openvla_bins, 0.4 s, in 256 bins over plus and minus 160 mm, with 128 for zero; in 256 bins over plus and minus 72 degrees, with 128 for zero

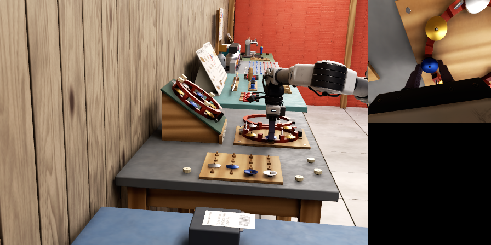R 331 47 1744, -2 97 24, 15 -23 96, 41. Base. Camera 490, 1 -97 -23

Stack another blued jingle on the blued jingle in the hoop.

128 128 128 128 128 128 124 128 128 128
